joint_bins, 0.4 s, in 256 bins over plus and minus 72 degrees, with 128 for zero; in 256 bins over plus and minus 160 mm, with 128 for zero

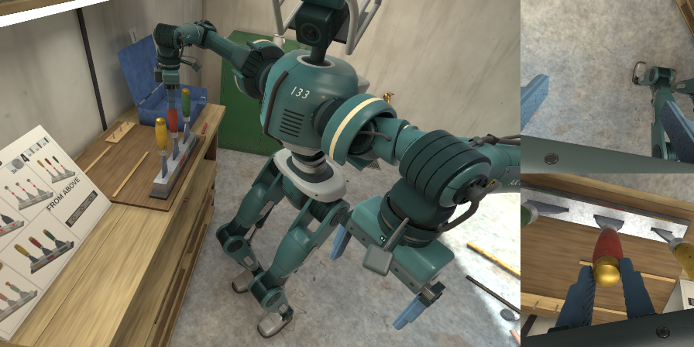R joints 120 84 -104 132 -78 100 -117, 308 -330 1034, 0 -2 -100, 25 97 -2, 26. L joints 26 112 -11 108 114 -99 13, 310 471 1123, 0 0 -100, 0 -100 0, 110. Torso joints 391. Base. Camera 608 551 1481, -50 -61 -61, -83 55 13

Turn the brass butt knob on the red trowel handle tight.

135 128 121 128 129 127 209 0 128 128 128 128 128 128 128 255 128 128 128 128
